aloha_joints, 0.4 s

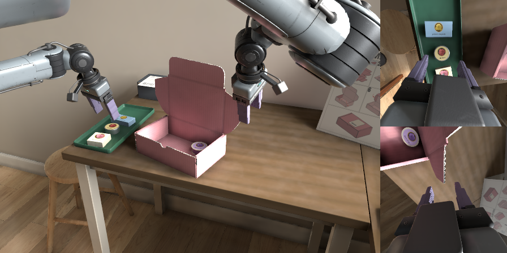R joints 46 38 -62 89 -63 -40 28, 551 -190 892, 34 9 -93, 94 -4 34, 54. L joints -8 6 6 101 -33 -73 26, 440 272 809, 31 -2 -95, -5 -100 1, 74. Torso joints 678. Base. Camera -210 -527 1289, 72 51 -48, 57 -82 -1
[-0.141, 0.107, 0.104, 1.760, -0.569, -1.267, 0.458, 0.79, 0.811, 0.663, -1.077, 1.551, -1.094, -0.694, 0.491, 0.58, 0.678, 0.000, 0.000, 0.000]

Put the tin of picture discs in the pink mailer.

[-0.135, 0.121, 0.091, 1.739, -0.553, -1.252, 0.459, 0.79, 0.812, 0.663, -1.078, 1.551, -1.094, -0.695, 0.491, 0.58, 0.677, 0.000, 0.000, 0.000]
